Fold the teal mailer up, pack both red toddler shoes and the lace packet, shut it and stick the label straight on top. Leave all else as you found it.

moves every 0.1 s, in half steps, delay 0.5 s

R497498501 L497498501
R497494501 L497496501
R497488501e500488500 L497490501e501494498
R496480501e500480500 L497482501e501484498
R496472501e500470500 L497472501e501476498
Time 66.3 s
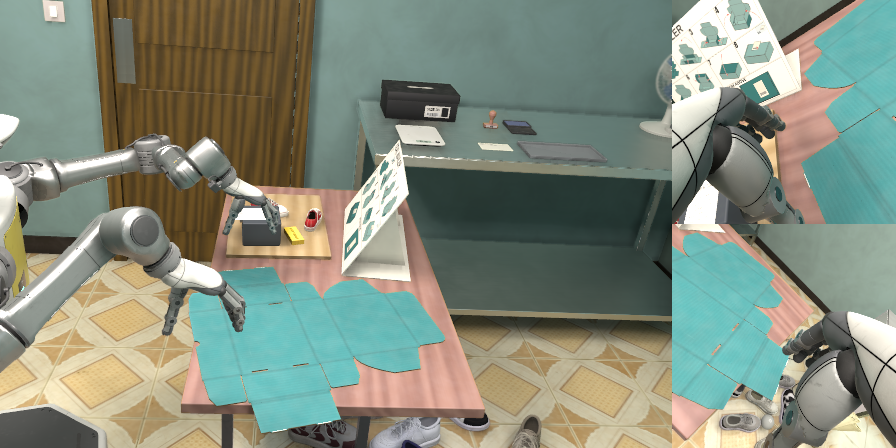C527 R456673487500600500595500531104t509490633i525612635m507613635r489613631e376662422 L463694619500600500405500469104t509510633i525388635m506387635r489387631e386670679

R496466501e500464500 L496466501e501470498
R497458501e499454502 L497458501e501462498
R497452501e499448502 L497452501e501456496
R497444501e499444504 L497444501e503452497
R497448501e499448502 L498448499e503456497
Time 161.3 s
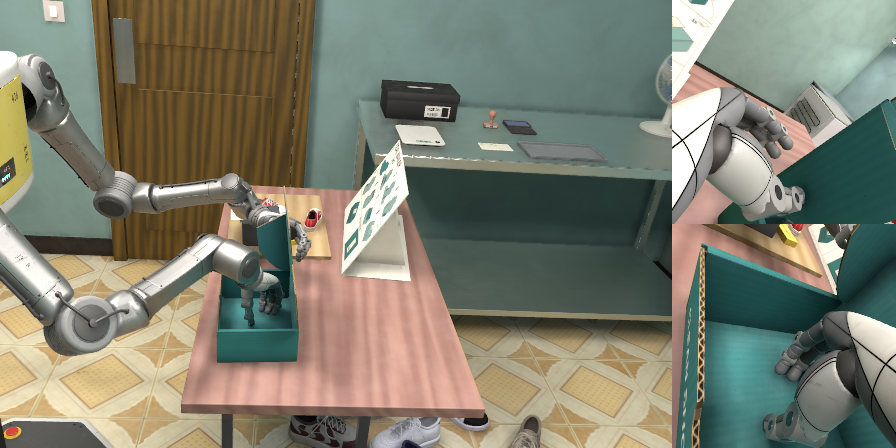C527 R474724568500600500547500588044t514521634i525580635m507581635r489582631e402678484 L489694592511524404401500488046t513481634i525419635m506419635r488419631e370688641

L499506485i500504500m500505500r500505500
L500504487t500501500i500504500m500505500r500505500
Li500504500m500505500r500505500
L502502494i500504500m500505500r500505500
Li500504500m500505500r500505500
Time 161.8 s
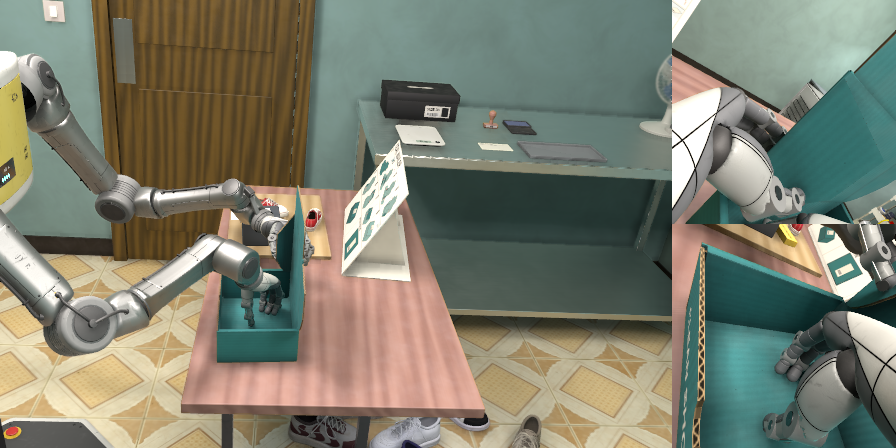C527 R474724568500600500548500588044t514521634i525581635m507581635r489582631e402678484 L491693585511524404401500489037t514479634i525425635m506427635r488426631e373688637

Rt500500501 Li500504500m501500500r500505500
Li500505500r501500500
Li500505500m500498500r500499500
Ri501509501 Li500505500
Rt500499500 Lt502482497i499507497m499505498r500503499
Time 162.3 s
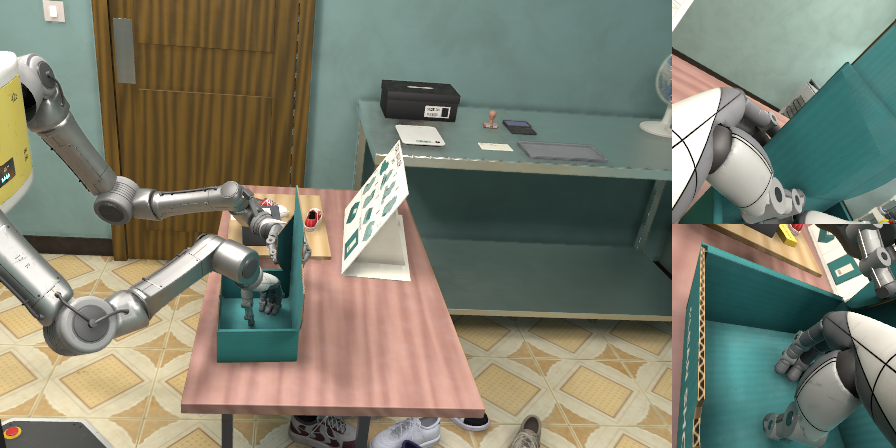C527 R474724568500600500548500588044t514521634i525581635m507581635r489582631e402678484 L491693583511524404401500488031t514480634i525432635m506434636r488434632e373688636

Lt504464490i497516493m500510496r500505498
Lt506452480i496524488m500514494r500507497
Lt503465484i497522489m500511495r500508497
L499500502t502471486i496523489m499513495
Lt501471486
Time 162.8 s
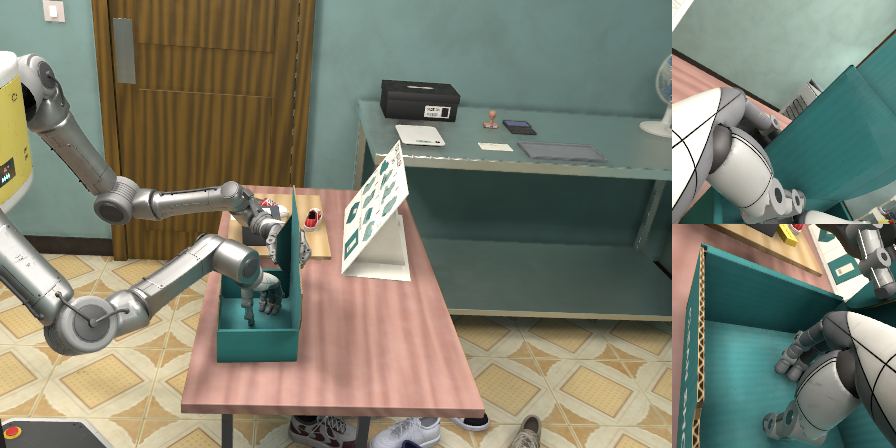C527 R474724568500600500548500588044t514521634i525581635m507581635r489582631e402678485 L491693583511524404401500488022t515474634i525437635m506435634r489435631e373688636

Rt500498501 Lt501469485i496525489m499514495
Lt502467484i495525488m499515494r500506498
Lt502466483
Ri500510501 Lt501465483i495525487m500515493r500506498
Lt500478491i497515493m501509496r500504499
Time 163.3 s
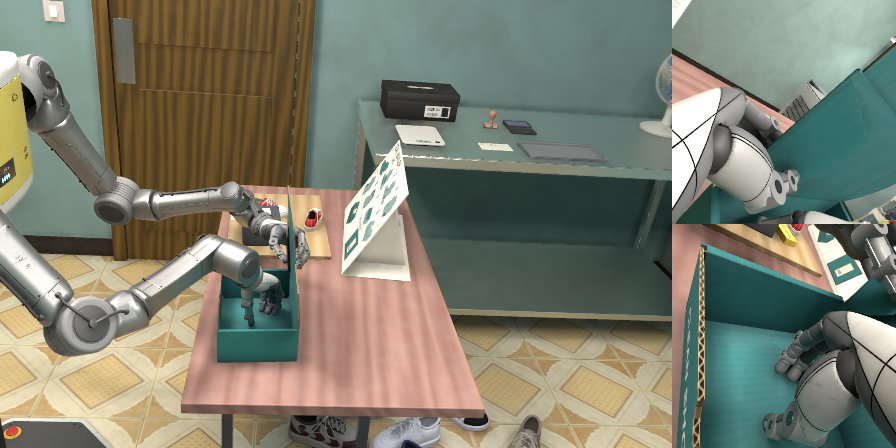C527 R474724568500600500548500588044t514521634i525581635m507581635r489582631e402678484 L492693583512524404401500488003t517461631i525443634m506440633r489439630e373688636

Lt500496499i499502499m499501499r500500499
Lt500500499i500499500m497499500r500499500
Li501499500m499499500
Lt500500499i501500500m500499500r500499500
Rt500498500 Lt500501500i500500499r500499499
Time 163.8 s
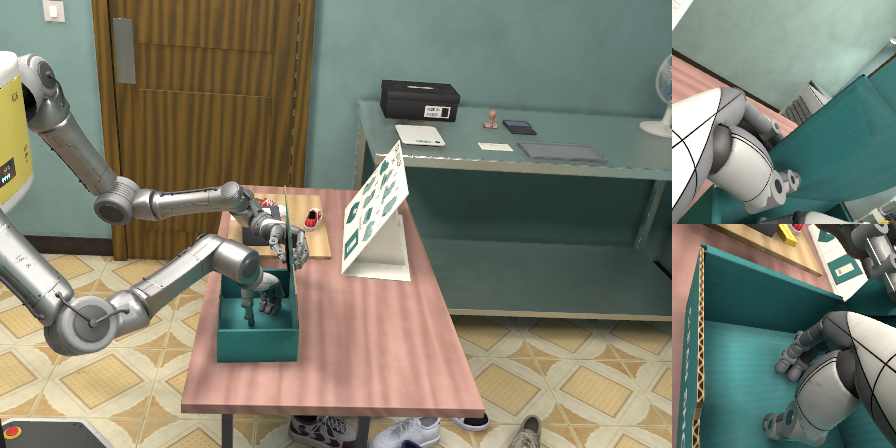C527 R474724568500600500548500588044t514521634i525581635m507581635r489582631e402678485 L492693583512524404401500488003t517462632i524444635m508442634r488439631e373688636

Ri501509501 Lt500502500i500497499m500496499r500496499
Rt500497500 Lt499507501i500488499m500489499r500492500
Lt498512502i501482500m501484500r500489501
Lt498514502i501482499r500490501
Lt498511502i501493501m501495501
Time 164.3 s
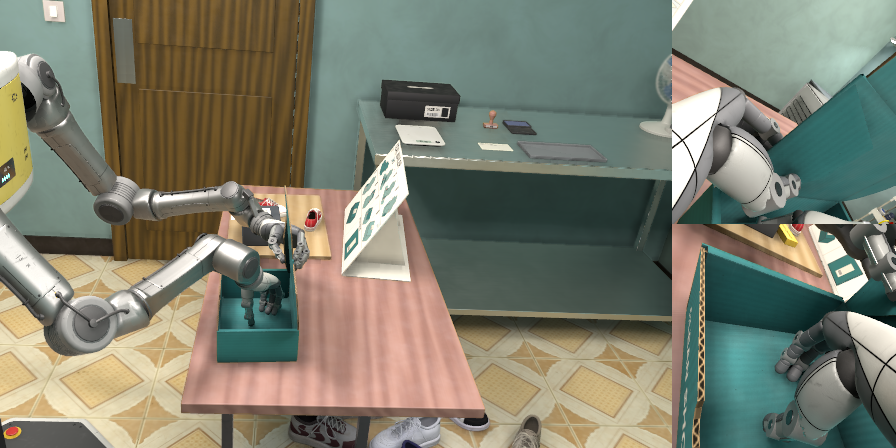C527 R474724568500600500547500588045t514521634i525582635m507581635r489582631e402678485 L491693583511524404401500488011t516466632i524440635m505438635r488437630e373688636

Lt499507501i500500501
L495498509t499508500i500499501m500497500r500495500
Ri500509501 L484496537t498510499i500494500m500493500r500492500
R496508494 L476494561t498511499i500492500m500491500r500491500
R493470489i500508501 L476490574t499504499m500494500
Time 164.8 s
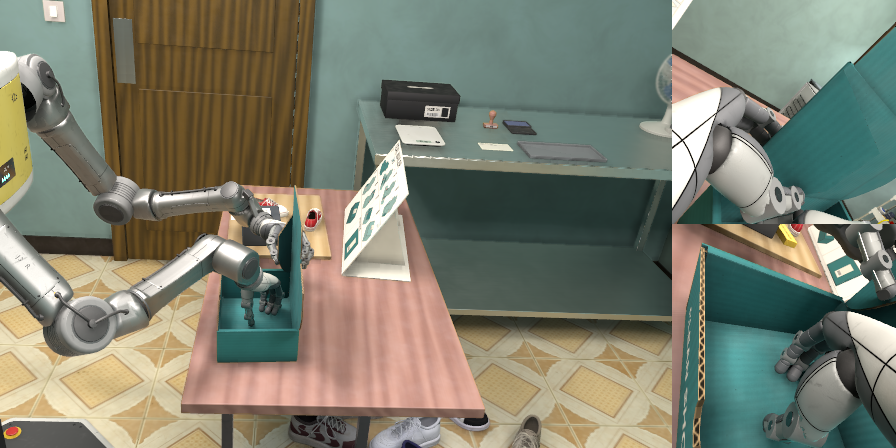C527 R474724568500600500547499588045t514520634i525581635m507581635r489582631e402678484 L491694583511524404401500488044t513482634i525421635m506423635r488424631e373688636

R491428489 L478490575t501496500
R492398487500500500500t500501500i500497499 L478486575t501493500
R491396476504502501500t500502500i500493499 L466484565505502497500t501496500i500497500m500497500r500497500
R494408454510508503500i500493499e506490464 L444486536518506491500t500498500
R500428430517512506500e487500451 L424488509528508484500m500498500
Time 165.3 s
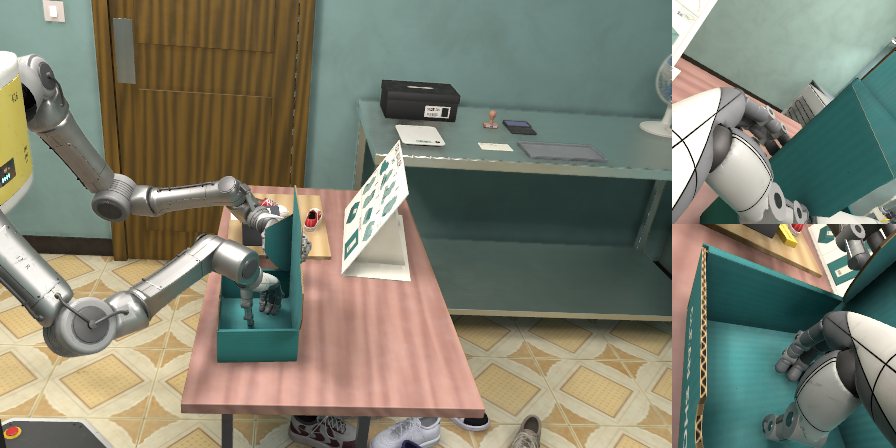C527 R474723567500600500548500588050t513518634i525588636m507581635r489582631e402679483 L488693594512524404401500488063t511494634i525415635m507414635r488414631e368688642

R506456411524516510500e471508440 L415490497533510483500
R509476402528520511500 L416490493533510483500
R510488400528522511500 L421492491533512483500
R511490403529520509500 L431492486533512483500
R510492404529520509500 L448496472532514485500
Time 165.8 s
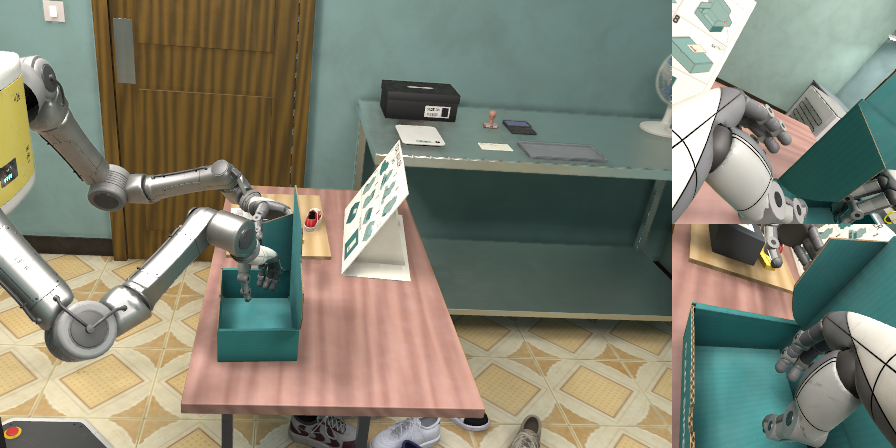C527 R473700559498600506552495585046t514520634i525582635m507581635r489582631e403676474 L476690607510534407401507491060t512487634i525411635m507411635r488411631e358687653

R508492404528520511500 L466500457532516485500
R509492402528522511500 L481504443532518485500
R508492404529522509500 L490504434532518485500
R508492404529520509500 L493504430532516487500
R517494417528520511500e477502480 L493504430532516487500
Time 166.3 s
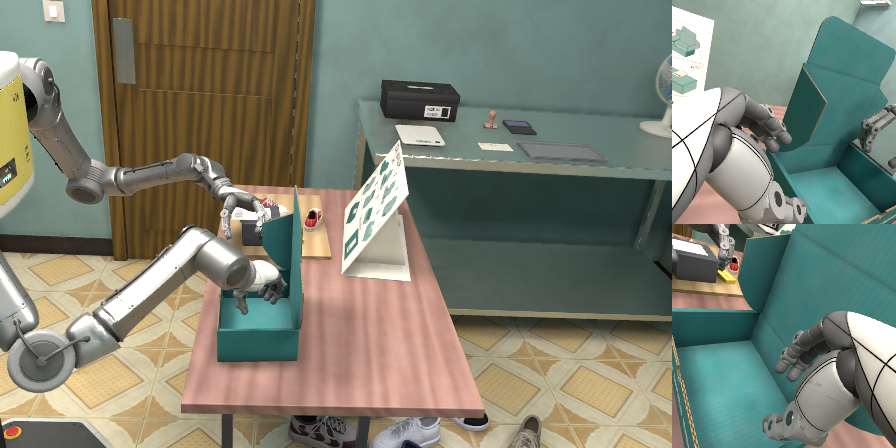C527 R475695536493594532567481572045t514520634i525581635m507581635r489582631e391679458 L458689605509559420403522505060t512487634i525411635m507411635r488411631e344686660

R542498450526518517500e513498506 L493504432532518487500
R563502481527516519500 L495506433532518487500
R573502495527514521500 L500508435532518487500
R573504495525514521500 L507508433533518490500
R570504491525514521500 L516508434533520494500
